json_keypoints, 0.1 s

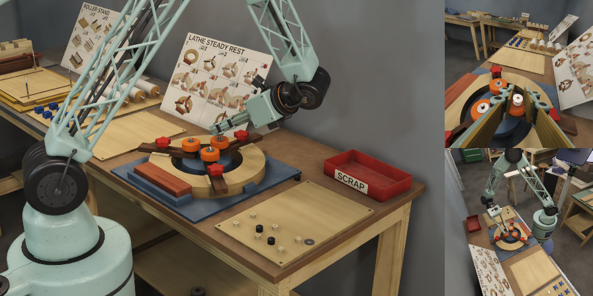R 56 -540 127, 83 14 -54, 17 -98 0, 24. Camera -1154 538 827, 67 -60 -43, -67 -74 -1
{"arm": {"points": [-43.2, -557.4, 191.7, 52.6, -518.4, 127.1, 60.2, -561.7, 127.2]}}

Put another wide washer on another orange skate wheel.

{"arm": {"points": [-43.1, -557.3, 188.9, 52.8, -519.2, 124.1, 60.1, -561.0, 124.2]}}
